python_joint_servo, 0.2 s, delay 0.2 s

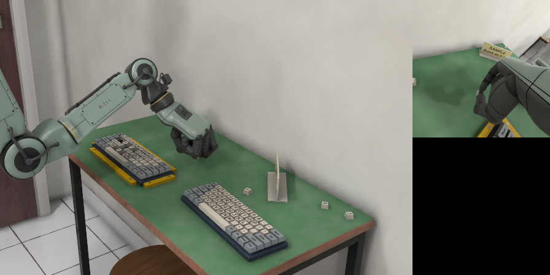R joints -34 10 107 -29 -91 60, 568 229 29, 8 14 -99, 87 -50 0, 2, tips 22 40 129, 25 69 131, 8 53 79, -13 50 70. Torso joints 591. Base. Camera 506 -1042 650, 6 91 -41, 100 -7 1
arm.servo_j([-0.600, 0.171, 1.872, -0.509, -1.593, 1.049])
arm.gripper.move(0.002)
arm.move_thumb(0.022, 0.040, 0.129)
arm.move_index(0.025, 0.069, 0.131)
arm.move_middle(0.008, 0.053, 0.079)
arm.move_ring(-0.013, 0.050, 0.070)
torso.move(0.591)
base.move(0.000, 0.000, 0.000)

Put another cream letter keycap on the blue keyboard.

arm.servo_j([-0.569, 0.104, 1.978, -0.335, -1.509, 0.768])
arm.gripper.move(0.000)
arm.move_thumb(0.022, 0.044, 0.127)
arm.move_index(0.025, 0.067, 0.129)
arm.move_ring(-0.013, 0.050, 0.071)
